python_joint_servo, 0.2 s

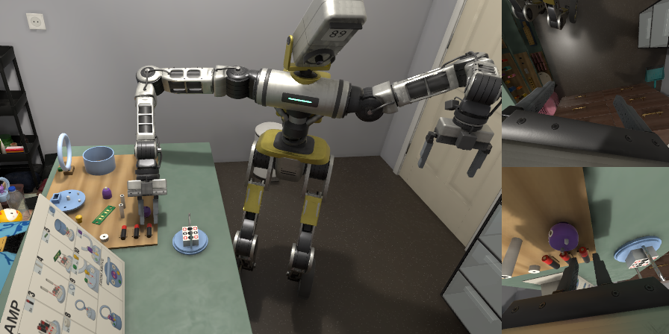R joints 75 80 -100 103 -100 30 2, 479 -366 39, 55 25 -80, -41 91 0, 27. L joints -3 123 16 100 124 -95 17, 357 401 333, 0 0 -100, 0 100 0, 110. Torso joints 349. Base. Camera 1208 40 798, -82 -13 -56, -22 97 9
right.servo_j([1.311, 1.398, -1.740, 1.804, -1.745, 0.523, 0.035])
right.gripper.move(0.027)
left.servo_j([-0.053, 2.144, 0.276, 1.747, 2.172, -1.649, 0.300])
left.gripper.move(0.110)
torso.move(0.349)
base.move(0.000, 0.000, 0.000)

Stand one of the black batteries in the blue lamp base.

right.servo_j([1.290, 1.386, -1.748, 1.787, -1.757, 0.496, 0.038])
